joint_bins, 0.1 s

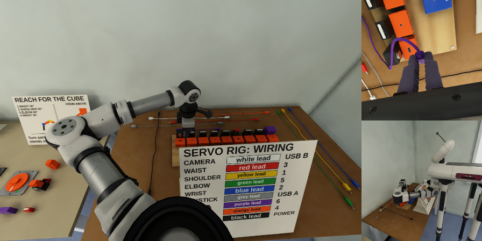R joints -53 93 87 120 87 91 24, 660 -47 971, 0 0 -100, -100 1 0, 11. Torso joints 685. Base. Camera 250 -3 1477, 69 -3 -72, -4 -100 0

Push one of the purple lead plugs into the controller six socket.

134 124 126 130 127 122 120 0 128 128 128 128
